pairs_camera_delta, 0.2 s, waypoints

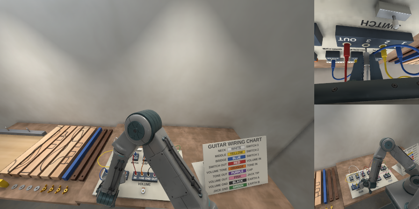R -243 415 647, -18 21 96, -97 13 -21, 11. Base. Camera 770, 0 -85 -53

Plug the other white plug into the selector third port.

position x=-1 y=+3 z=+3 rotation rx=+0.3 ry=-0.2 rz=-0.1 grip=-10 | base forward=+0 left=+0 turn_left=+0.0
